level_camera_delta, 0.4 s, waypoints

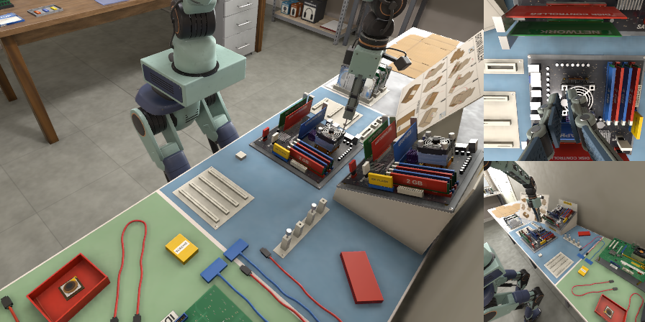R 316 484 728, 0 100 -1, -46 0 -89, 10. Base. Camera 630, 3 69 73, 100 -5 0

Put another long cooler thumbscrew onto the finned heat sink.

R500504500500500500490 B500500500
